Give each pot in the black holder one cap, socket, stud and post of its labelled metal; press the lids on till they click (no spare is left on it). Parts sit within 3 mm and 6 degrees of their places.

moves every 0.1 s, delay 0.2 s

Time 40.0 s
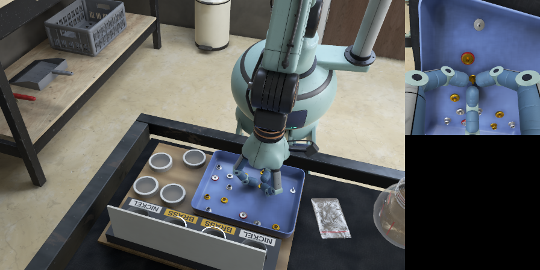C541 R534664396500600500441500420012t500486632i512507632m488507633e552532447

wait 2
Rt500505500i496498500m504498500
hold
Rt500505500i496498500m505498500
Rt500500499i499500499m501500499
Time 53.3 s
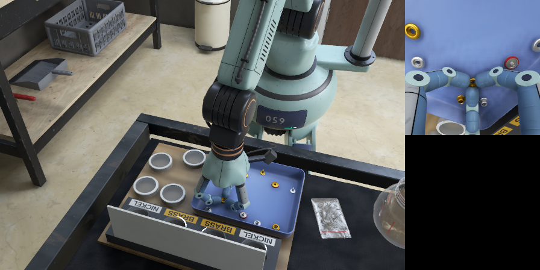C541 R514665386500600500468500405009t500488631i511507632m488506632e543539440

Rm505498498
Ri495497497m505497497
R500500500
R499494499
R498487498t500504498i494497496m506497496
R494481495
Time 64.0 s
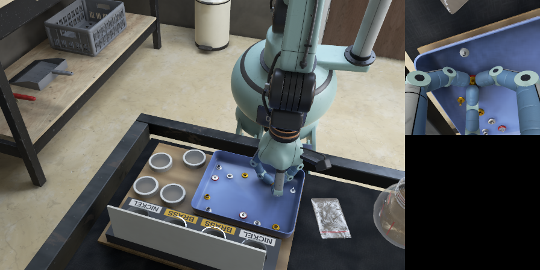C541 R542663397500600500408500460009t500488633i511507633m489506633e554531448

R500500500t500510494i486492489m513493490
hold
R500497500
R499491499500499500500
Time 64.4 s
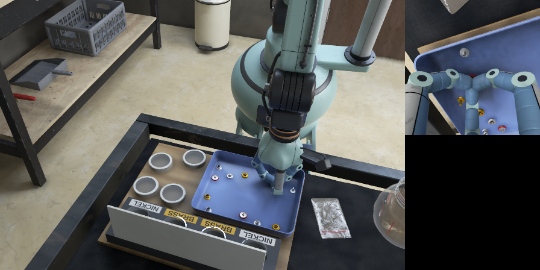C541 R542663397500600500408500460000t500492630i507504630m494503630e554531448

R495483497500497500500
R489477494500494500500t500510492m513492488
R479478487500489500500
R466484479500484500500
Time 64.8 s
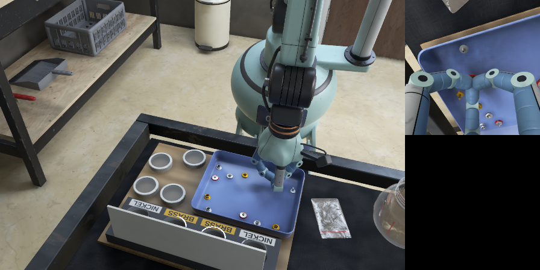C541 R540658396500600500410500457000t500492631i507504631m494503630e555528451

R456491473500480500500
R452497470500477501500
R449499468500475501500
R449500469500475501500
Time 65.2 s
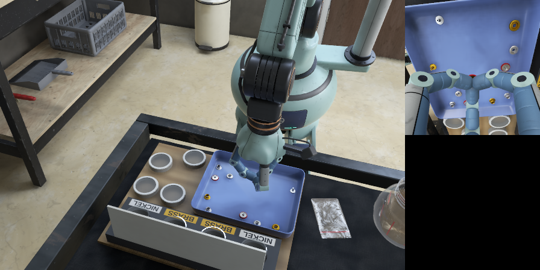C541 R524652386501600500424500435000t500492631i507504631m494503630e548533446

R450500470500476501500
R455500473500480500500
R463501477499484500500
R470502482499489501500
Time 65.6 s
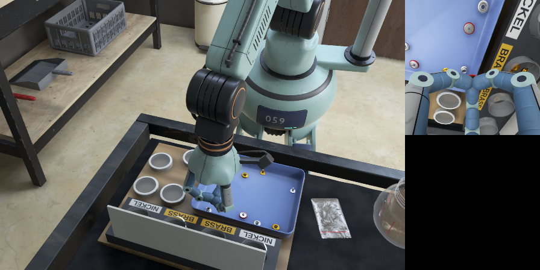C541 R503652373500600501452501412000t500492631i507504631m494503630e537544436

R477502486499493501500
R484504490500496501500
R491504494500498501500
hold
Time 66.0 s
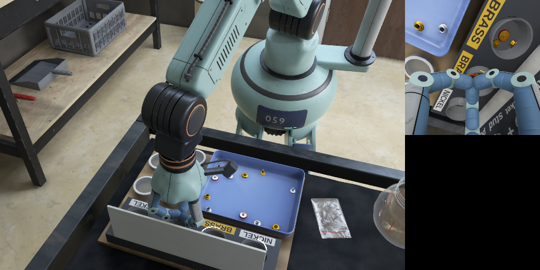C541 R490653366500600500466500406000t500492631i507504631m494503630e531552432

hold
hold
R500499500t500505496i492495494m507496495
Rt500501500i499500500m501500500
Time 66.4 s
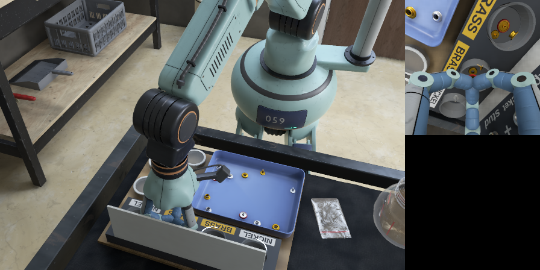C541 R489653365500600500467500406000t500492631i507504631m494503630e531553431

R500499500t500498500i502501500m498501500
R501498500t500495500i504502500m496502500
R506497503500498499500t500492501i507504501m493504501
R514497506499495499500t500493501
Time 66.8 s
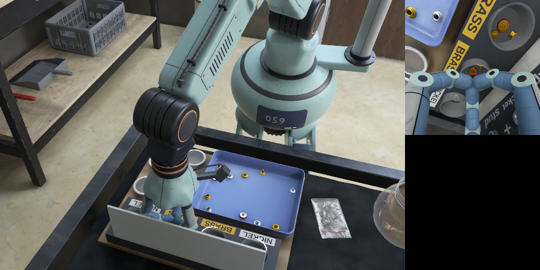C541 R489653365500600500467500406002t500491631i508505631m493504631e531553431

R523498511499489498500m495503502
R531499514498482497500
R536500517497475496500i501500500
R539500518497471495500
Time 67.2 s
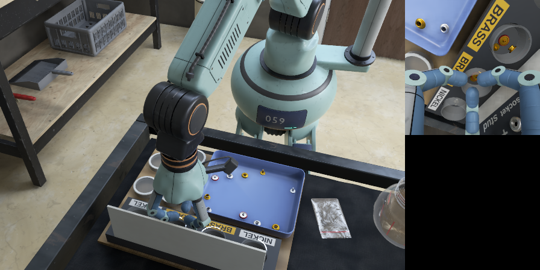C541 R496652368502600499478499402016t500483632i514508632m486508632e536546435

R538499518496469494500i501500500
R536500517495468494500
R534500517494468495500
R533500516494469496500
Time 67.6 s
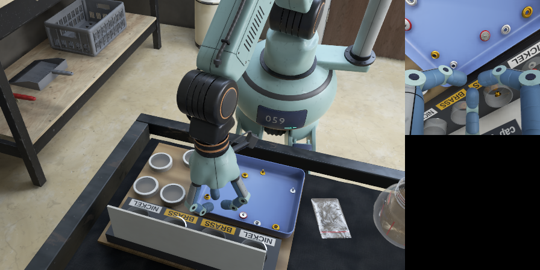C541 R513652375511599495522493403018t500483632i515508632m485508633e542538441

R534500516493469496500
R535500516492470496500
R537500517492470496500
R538501518491470496500
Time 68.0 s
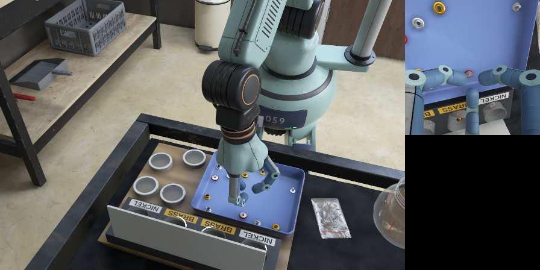C541 R528652383519598492563482425018t500483632i515509632m485508633e547532447

R535501517492474497500
R531501515494480498500
R524503511496487498500
R516504507497493499500
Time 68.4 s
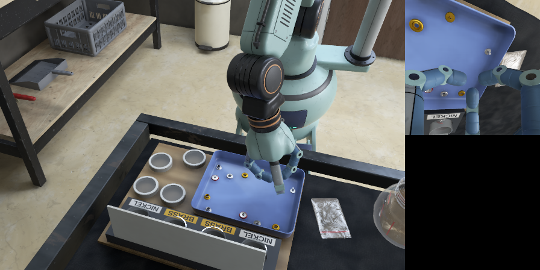C541 R545652390527596490586471459018t500483632i515509632m485508633e552528452

R508502504499497499500
hold
hold
R499500500500500500500
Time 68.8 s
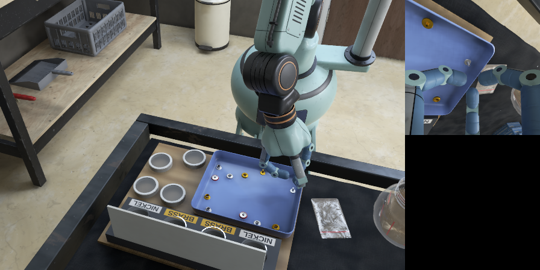C541 R551653393530595489589468468018t500483632i515509632m485508633e553528453

hold
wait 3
Ri488493502m512493502
hold
Ri488493501m512493501
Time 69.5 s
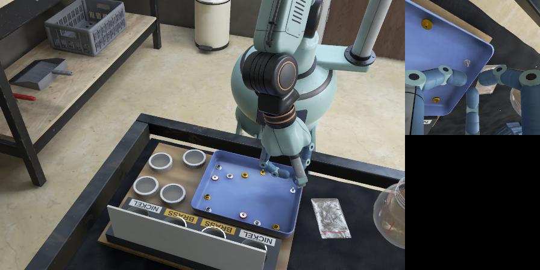C541 R551653393530595489589468468017t500483632i515508633m486508633e553528453

Ri491495502m508495502
Ri494498503m505498503
Ri496500504m503500504
Ri500502505m501502505
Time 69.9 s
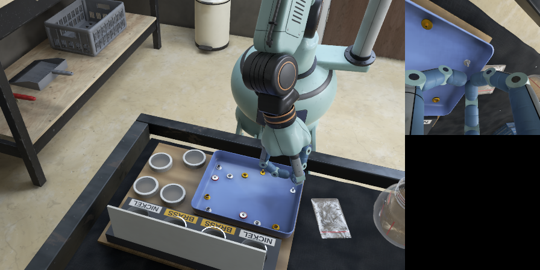C541 R551653393530595489589468468003t500483632i506501639m494501639e553528453

Ri501503505m500503505
hold
hold
R500506500t500499500i499500500
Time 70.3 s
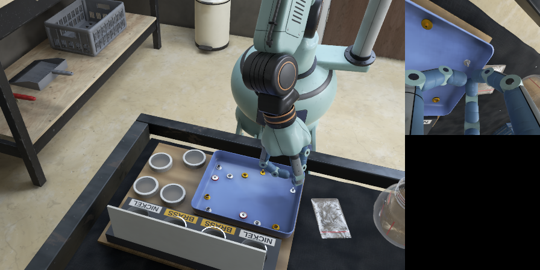C541 R551653393530595489589468468006t500483632i508504646m493504646e553528453

R500512500
R500515500
R500514500
R500510500
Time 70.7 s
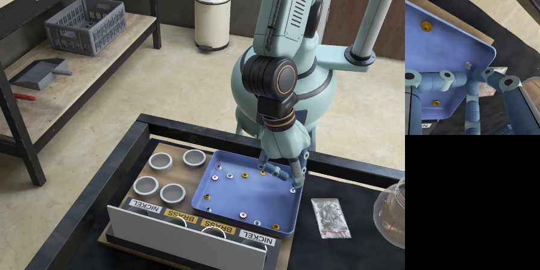C541 R550656393530595490589468468007t500483632i507504647m493504647e552529450

R500507500
R500504500
hold
R497500500
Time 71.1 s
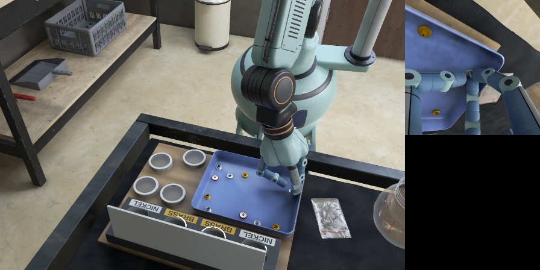C541 R550661393530595490589468468006t500482632i507504647m493504647e551531448

R492500501
R489500502
R488500502m500499499
R490500501
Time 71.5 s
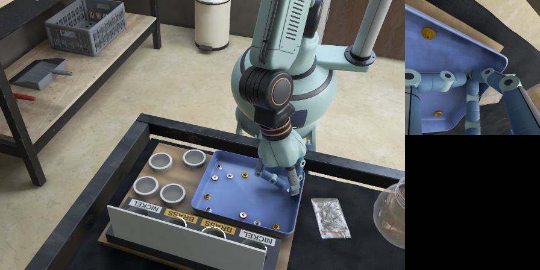C541 R548661393530595489589468468006t500482632i507504647m493504647e550531448

R493500501
R497498500
R501496499
R501491497500504501500
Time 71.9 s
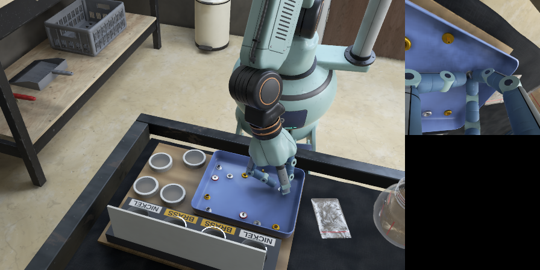C541 R545661394530595489589468468006t500482632i507504647m493504646e549531448

R499486495501509501500
R498485490502518502500
R497487485503526503500
R497491483503530503500
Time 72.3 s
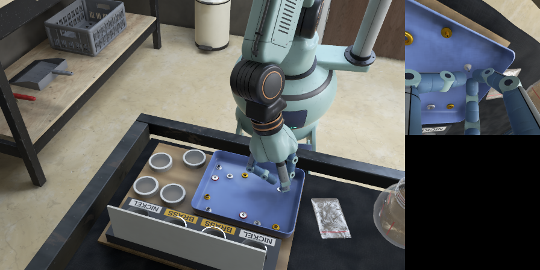C541 R544656392528595488586470459006t500482632i507504647m493503646e551529452

R496495483501531502500
R496498483500531501500
R496499484500531501500
R496499484499530501500
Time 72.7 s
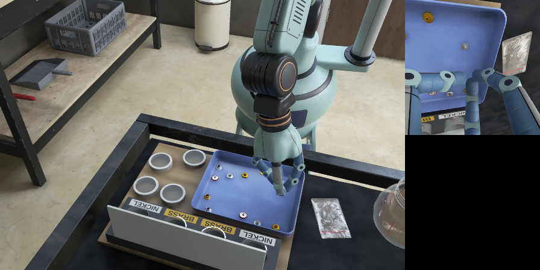C541 R542653384516597480561475425006t500482632i507504647m493503646e553528452

R496500483497531500500
R496501481496531499500
R495501480496530499500
R495501482497522499500
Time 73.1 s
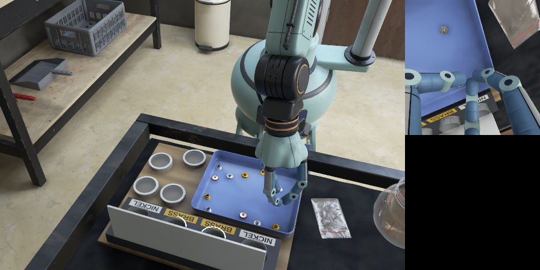C541 R540653377505596473520473406007t500482632i507504647m493503646e554529451

R497502486498513499500
R498501492499507500500
R499500497499502500500
hold
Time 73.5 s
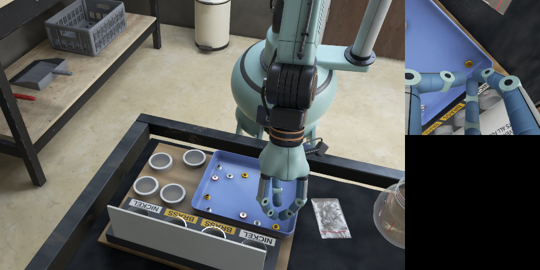C541 R538653369498595469493469405007t500482632i507504647m493503646e554531448

hold
hold
hold
R500506500500506500500
R501512500500511500500
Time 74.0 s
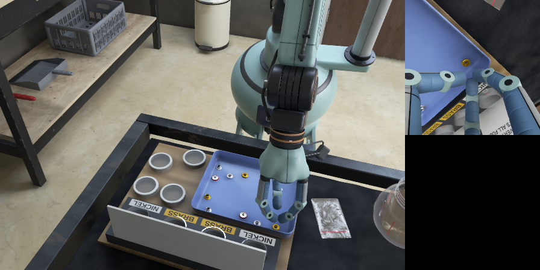C541 R538653369497595468492468405007t500482632i507504647m493503646e554531448

R501514499500508500500
R500513499500504500500
R500511499500502500500
R500508500
